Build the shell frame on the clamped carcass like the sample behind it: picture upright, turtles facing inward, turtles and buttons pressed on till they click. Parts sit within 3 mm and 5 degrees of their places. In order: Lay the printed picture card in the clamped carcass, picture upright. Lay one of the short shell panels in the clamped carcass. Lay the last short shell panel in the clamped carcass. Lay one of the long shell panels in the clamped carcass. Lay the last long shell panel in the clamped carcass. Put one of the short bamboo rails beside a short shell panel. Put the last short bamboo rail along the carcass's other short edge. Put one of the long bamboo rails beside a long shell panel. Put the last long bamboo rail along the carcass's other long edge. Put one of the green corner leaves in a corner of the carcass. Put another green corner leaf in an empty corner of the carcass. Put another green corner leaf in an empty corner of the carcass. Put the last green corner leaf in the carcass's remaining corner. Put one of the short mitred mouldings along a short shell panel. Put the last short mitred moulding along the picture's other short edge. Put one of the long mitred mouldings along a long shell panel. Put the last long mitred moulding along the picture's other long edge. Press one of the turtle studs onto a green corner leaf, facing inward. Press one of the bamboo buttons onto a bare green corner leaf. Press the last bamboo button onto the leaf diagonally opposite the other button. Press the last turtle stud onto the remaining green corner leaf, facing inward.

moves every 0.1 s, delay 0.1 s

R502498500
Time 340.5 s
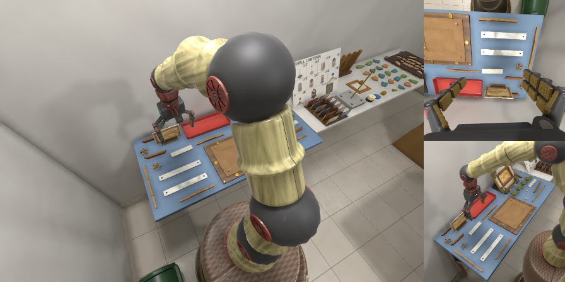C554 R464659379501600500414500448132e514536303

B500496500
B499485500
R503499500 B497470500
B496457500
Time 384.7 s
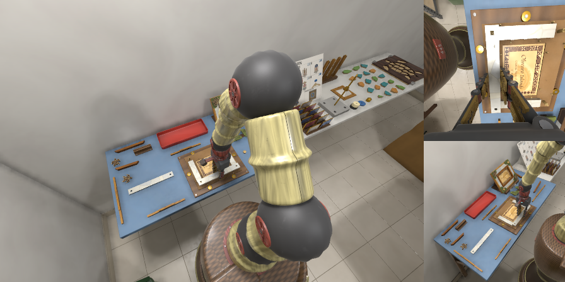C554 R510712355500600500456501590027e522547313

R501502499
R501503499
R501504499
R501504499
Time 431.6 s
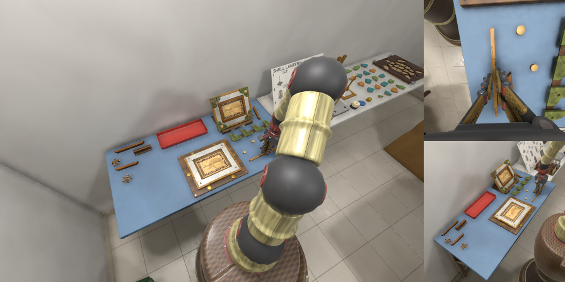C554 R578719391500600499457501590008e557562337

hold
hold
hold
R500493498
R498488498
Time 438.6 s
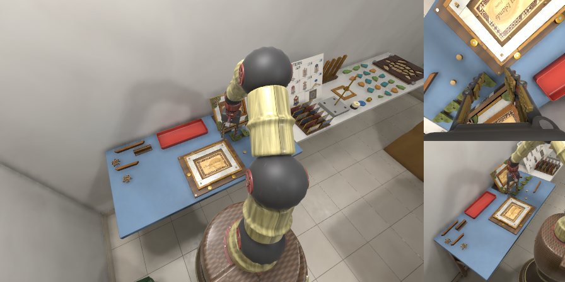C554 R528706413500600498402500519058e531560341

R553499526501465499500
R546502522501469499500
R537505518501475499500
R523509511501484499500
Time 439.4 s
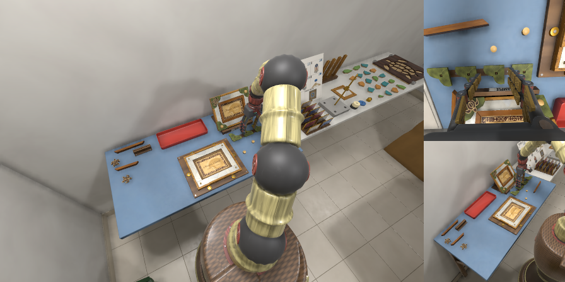C554 R556711427500600498410499456069e545570351

hold
hold
hold
hold
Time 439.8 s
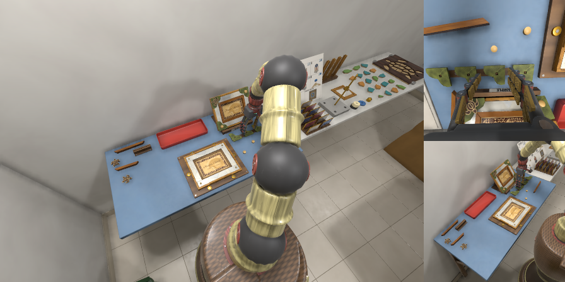C554 R556712427500600499410500456069e545570352

hold
R498498498
hold
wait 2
R500502498
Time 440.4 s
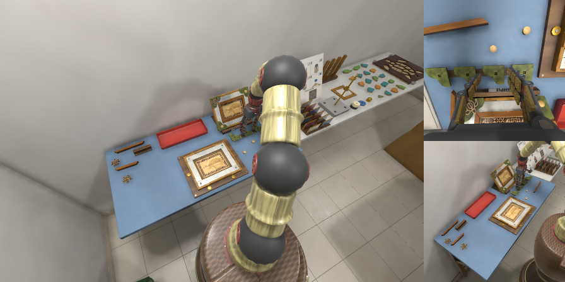C554 R556712427500600499410500456069e545570351

R500507498
R500511498
R500511499
R500509499
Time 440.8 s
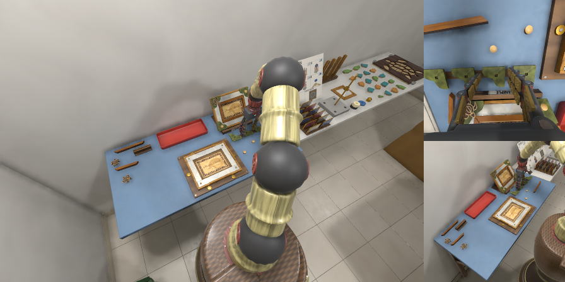C554 R556716427500600499410499456069e545572353

R500506499
hold
hold
R499498498500500500460
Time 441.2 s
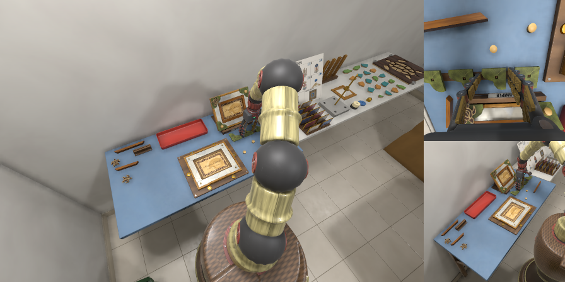C554 R556718427500600499410500456069e545574354

R499498498500500500460
R500498499500500500460
R500498499
R500498499500500500460
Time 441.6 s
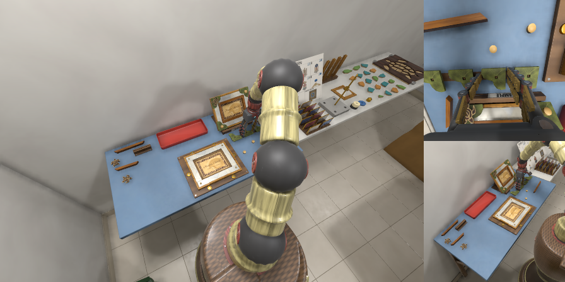C554 R556718427500600499410499456063e545574354

R499498498500500500460
R500498498500500500490
R500498498501500500490
R500498498501500500490
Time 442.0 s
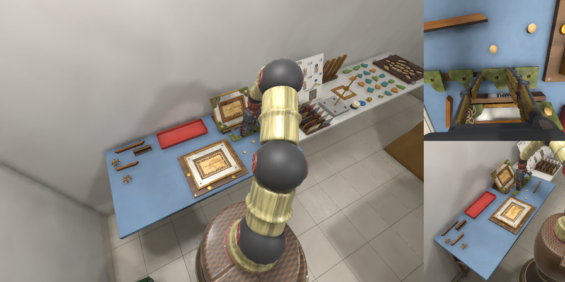C554 R556718426500600498410499456060e545574354

hold
R499498499
hold
hold
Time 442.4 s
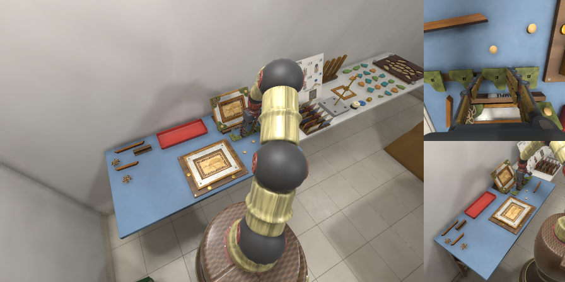C554 R556718427500600499410500456060e545574354

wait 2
R500495499
R500490499
R500483499
R499479497500499500500
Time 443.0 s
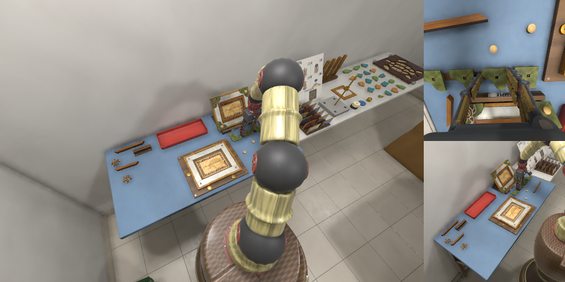C554 R556717426500600499410500456060e545573353

R496477490500494500500
R492478480500486500500
R487482465500475500500
R483487453499466500500
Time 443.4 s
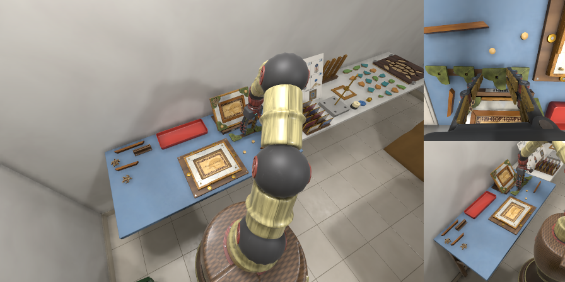C554 R554709423500600500415500448060e544566347

R480493445499460500500
R478497443499458500500
R478499442499457501500
R479498443499457501500
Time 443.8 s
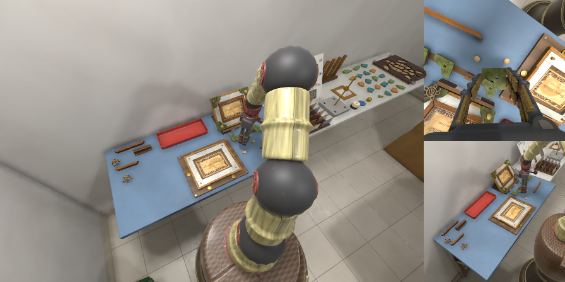C554 R547706403501600500454500411060e540556335

R479498442500457501500
R479499443500458500500
R481501450499463500500
R485503460499470500500
